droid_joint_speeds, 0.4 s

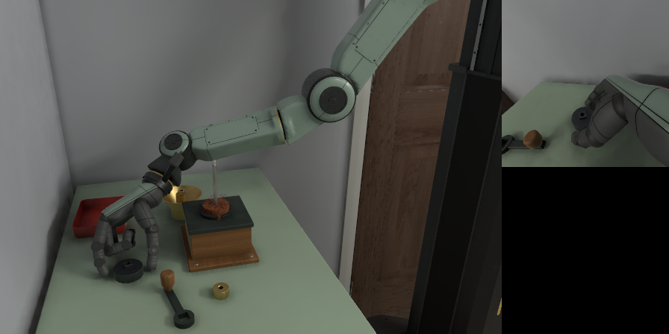R joints 13 27 49 54 -52 -21, 736 39 21, 2 67 -74, 100 -5 -1, 45, tips 19 13 149, 20 100 150, 8 53 83, -13 49 75. Torso joints 726. Camera 704 761 504, -26 -89 -38, -96 28 0

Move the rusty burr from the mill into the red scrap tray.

[0.07, -0.11, 0.35, -0.17, -0.14, 0.25, 0.61, 0.000, 0.000, 0.000, 0.000, 0.000, 0.000, 0.000, -0.002, 0.008, 0.000, 0.000, 0.005, 0.000]
